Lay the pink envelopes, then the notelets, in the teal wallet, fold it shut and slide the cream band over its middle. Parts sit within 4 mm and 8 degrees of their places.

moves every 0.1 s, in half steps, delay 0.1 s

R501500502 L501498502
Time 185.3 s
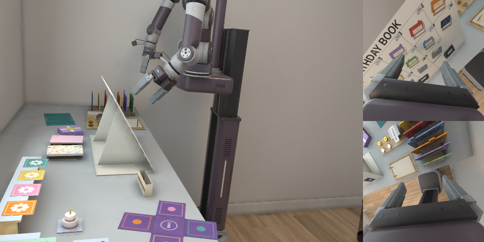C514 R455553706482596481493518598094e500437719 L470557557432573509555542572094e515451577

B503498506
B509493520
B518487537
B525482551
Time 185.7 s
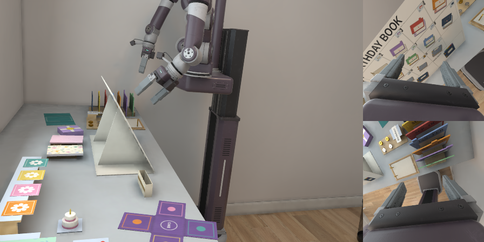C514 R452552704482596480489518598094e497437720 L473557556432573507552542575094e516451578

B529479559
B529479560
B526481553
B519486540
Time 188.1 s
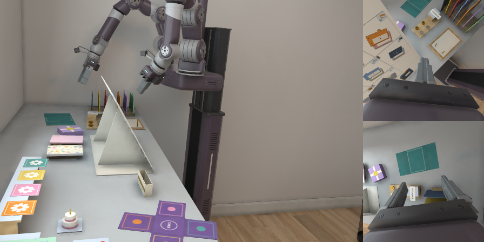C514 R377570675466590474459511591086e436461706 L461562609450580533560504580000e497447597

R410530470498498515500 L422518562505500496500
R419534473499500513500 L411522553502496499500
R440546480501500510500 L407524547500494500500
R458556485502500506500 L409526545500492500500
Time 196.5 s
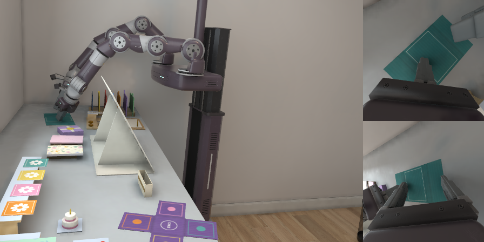C514 R351602667474580445462544581086e412507710 L362611645451582529550500587000e436511630

R498516501532500516500
R502518501531502514500
R502518499531502514500 L504504501500500500500
R502520499531500514500
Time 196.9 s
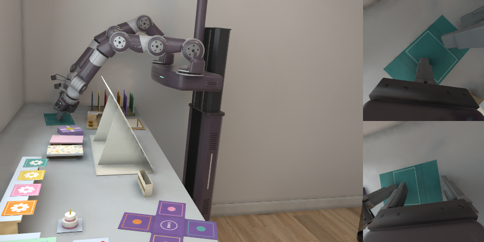C514 R351606667465587465458519589086e414504703 L362611645451582529550500587000e436511630

R502522499524500512500
R502520499517500508500
R502512499509500504500
R504506499
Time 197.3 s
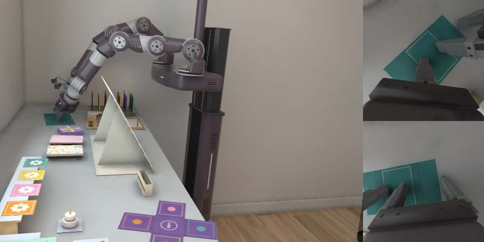C514 R351611667458588479457502590086e413504696 L362611645450582529550500587000e436511630

R506502498
R505500496
R505500494
R505500494
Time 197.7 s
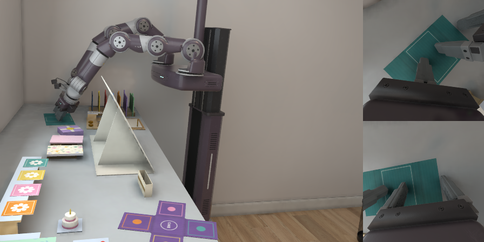C514 R351611667458588479457501590086e413504695 L362611645450582529550500587000e436511630

R505500494
R505500494
hold
R503500495
hold
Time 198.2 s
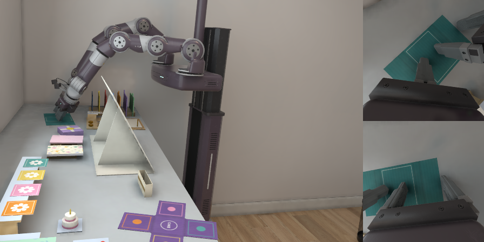C514 R351611666458588480457500590087e413504694 L362611645450582528550500587000e436511630

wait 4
R505498494
R505496494
R505494494
R501494498
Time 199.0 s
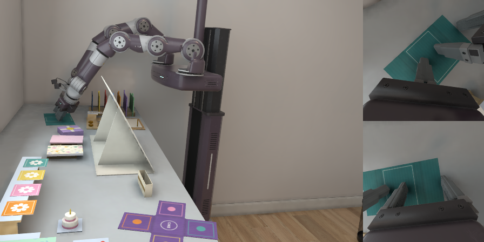C514 R352611666458588480457501590086e413504694 L362611645450582528550500587000e436511630

R500492500
R502492499
R502494499
R502496499
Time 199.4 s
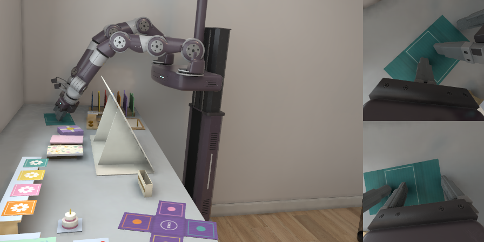C514 R352610665458588479457501590086e413503694 L362611645450582529550500587000e436511630

hold
hold
R503498503500500500482
R505498509
R506500513
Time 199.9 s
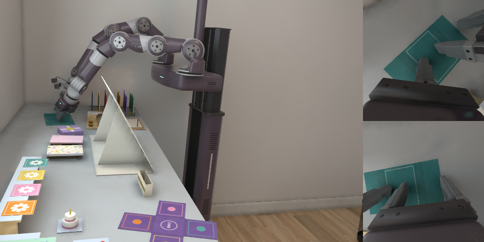C514 R352609666458588479457501590068e413503694 L362611645450582529550500587000e436511630

R506500515
R504500515501500502500
R504502515
R503502512
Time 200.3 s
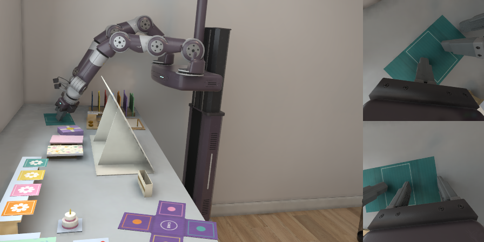C514 R352610669458588479457501590068e415503696 L362611645450582529550500587000e436511630

R504504507502500499500
R505506503
R504508501502500501500
R504508501
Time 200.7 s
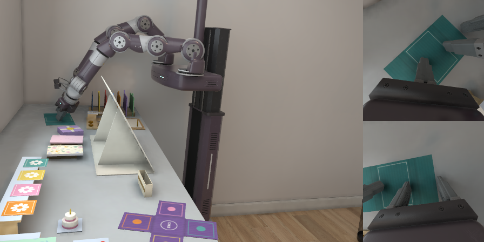C514 R353611670458588480457500590068e415504697 L362611645450582529550500587000e436511630

R504510501502500501500
R505512503
R505514503504500501500
hold
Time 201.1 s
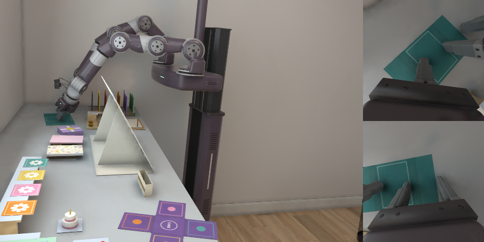C514 R353611670457588480457499590068e416505697 L362611645450582528550500587000e436511630

hold
R502506501499500498500
R502498501
R501492502499500498500
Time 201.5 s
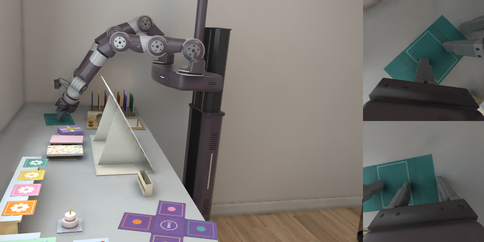C514 R353611670458588480457500590068e416505697 L362611645450582529550500587000e436511630

R502488499500500500522
R501492489
R501496481500500500500
R498498484
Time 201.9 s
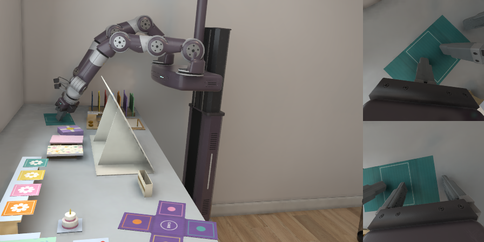C514 R353610669458588480457500590090e415503697 L362611645450582529550500587000e436511630

R493498491
hold
R500502500
R502504501
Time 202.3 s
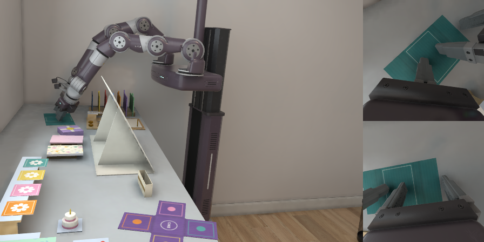C514 R352610667458589480457500590090e414503695 L362611645450582529550500587000e436511630

R502506499
R502504499
R502502499
R503500497
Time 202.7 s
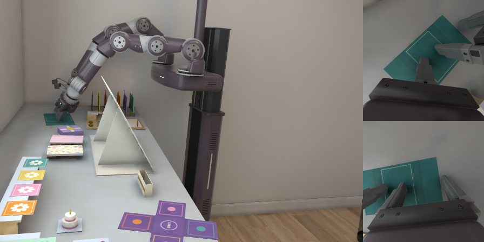C514 R352611667458589480457500590090e413504695 L362611645450582529550500587000e436511630

R503500495
R505500494
R505500494
hold
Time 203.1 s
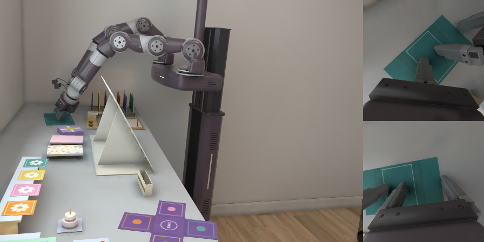C514 R352611666458588480457500590090e414504694 L362611645450582528550500587000e436511630

hold
R503496497
R503494497
R503494497
hold
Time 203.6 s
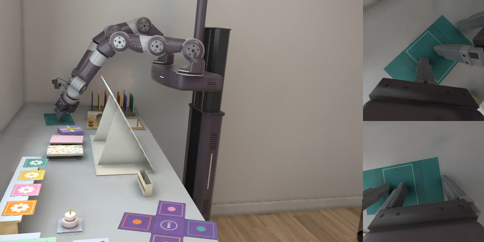C514 R352611666458589480457500590090e414504694 L362611645450582528550500587000e436511630

hold
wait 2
R500498506 L505506503
R496498509498500501500 L505508503
R498500507 L505510503
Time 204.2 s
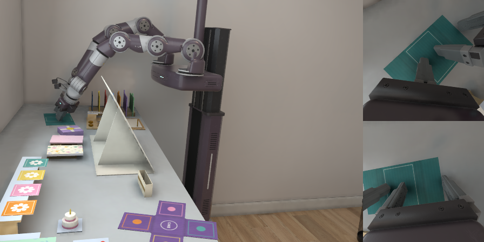C514 R352610666458589480457500590090e414503694 L362611645450582529550500587000e436511630

R501504504 L506512505
R502506501 L506514505
R500504500 L507516504
R501502496
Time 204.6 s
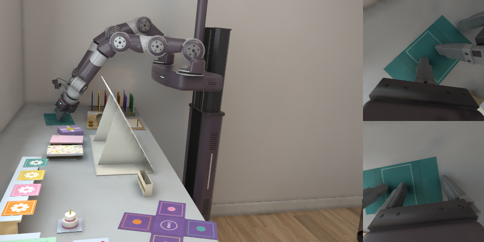C514 R352611667458588479457501590090e414505695 L362611645450582528550501587000e436511630

R502502493
R504502491
R504502491
R505502488
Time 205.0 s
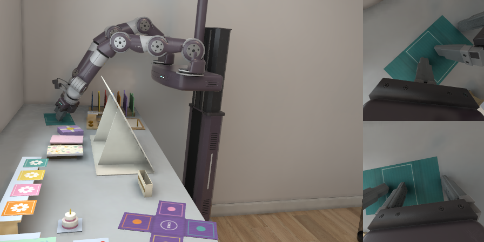C514 R352611667458588480457500591090e414505694 L362611645450582528550501587000e436511630

R507502488 L506516507
hold
hold
R504504493
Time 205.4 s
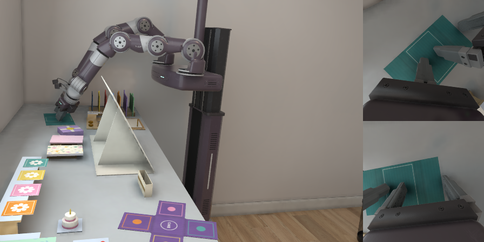C514 R353611666457588480457500590090e414504694 L362611645450582528550501587000e436511630

hold
hold
R499498498
R498490501498500499460
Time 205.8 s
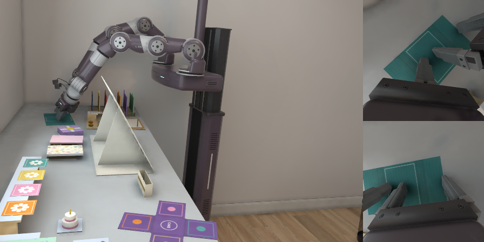C514 R353611665457588480457500590090e414504693 L362611645450582528550501587000e436512630

R492488517500500500460
R485488534502500501460
R479492543504500501460
R479496550504500501460
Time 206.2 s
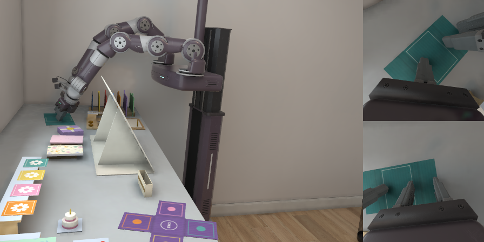C514 R351609669457588481457499590035e414503695 L362611645450582528550501587000e436512630

R480500545504500501480
R484502540
R489506528
R492510517501500502500
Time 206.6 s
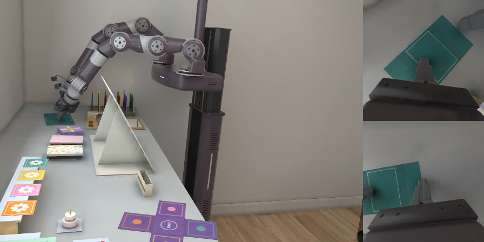C514 R346609678457589483457497590000e411502700 L362611645450582528550501587000e436511630

R498510507
R502510499
R503506495
R504502493
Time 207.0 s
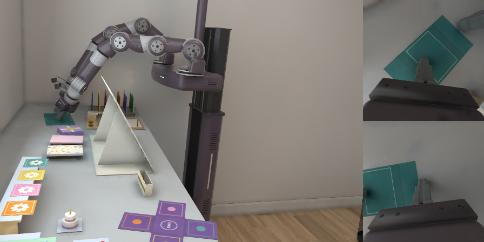C514 R346611679456588483457496590000e411505702 L362611645450582528550501587000e436511630

R504502493
R504502493
R504502493
R504502493
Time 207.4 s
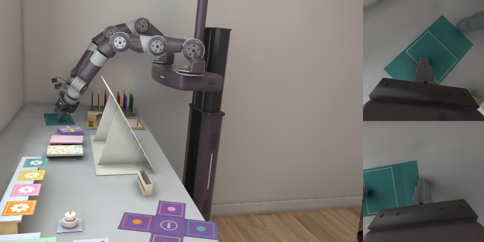C514 R346611679456588483457496590000e411505701 L362611645450582528550501587000e436512630

hold
hold
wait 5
R505486490
R506470486
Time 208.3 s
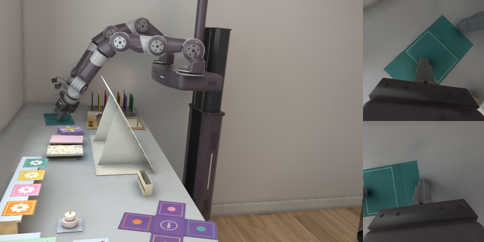C514 R347611679456588484457495590000e411505700 L362611645450582528550501587000e436511630

R505460482
R507464481
R505478488 L507516504
hold
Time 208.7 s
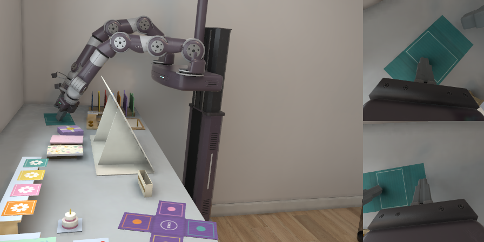C514 R348603674456588483457496590000e412498698 L362611645450582528550501587000e436512630

hold
hold
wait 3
R498500501
hold
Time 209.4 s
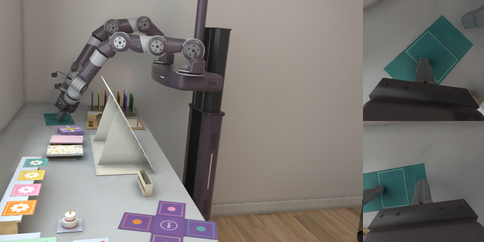C514 R348603674456588483457496590000e412497698 L362611645450582528550501587000e436511630

hold
hold
R501500502500498500540 L507514504
R500500500502494499540 L507512504
R500500500506486500540 L507504504
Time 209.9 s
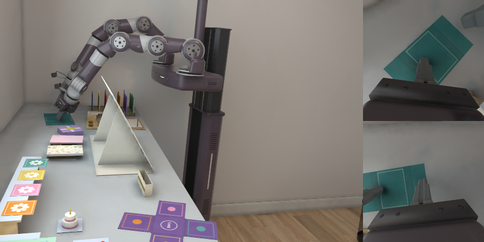C514 R348604674457588483456496590000e411497698 L362611645450582528550501587000e436511630

R502500499510478499540 L508496500
R504500499514472498540 L509486489
R503500497516468499540 L512480476499500498500
R503502497516466499540 L520484461496500495500
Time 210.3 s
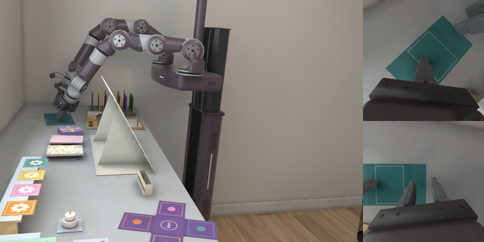C514 R347604674460590483441489580051e408495698 L362610643451582528550500587000e436509629

R504502499516466499538 L525490451496500493500
R504500499516466499500 L527498449496500493500
R501500498516466499500 L525500451496500493500
R501500498516466499500 L524506460
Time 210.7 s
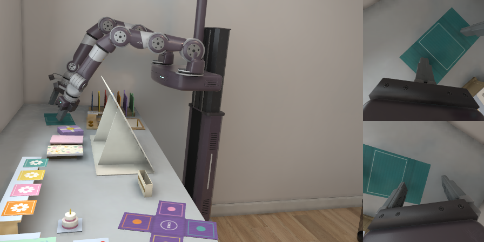C514 R347604673465592484422481560089e406495696 L367608633455585526550500587000e437505624

R502500499516466499500 L518510470499500496500
R501500498515464500500 L512512484
R501500498514464498500 L507512494
R504500499514464498500 L504510499
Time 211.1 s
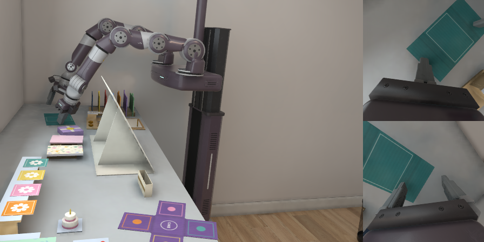C514 R347605672470594486409476535089e405496696 L369611628457587525550500586000e438506620

R504500499512464499500 L504506499
R504498499510464499500 L504502501
R506500498512464497500 L504504501
R506500498512464499500
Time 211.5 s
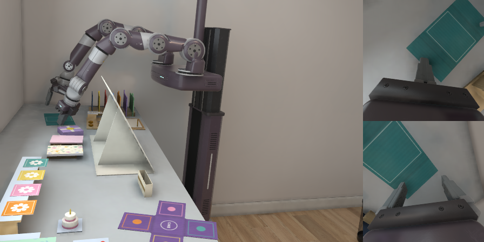C514 R348605672475596488403475506089e405497695 L370612627457587525550500587000e437507620

R503500497512464499500
R504500499512464499500
R504500499512464499500
R506500498512464497500
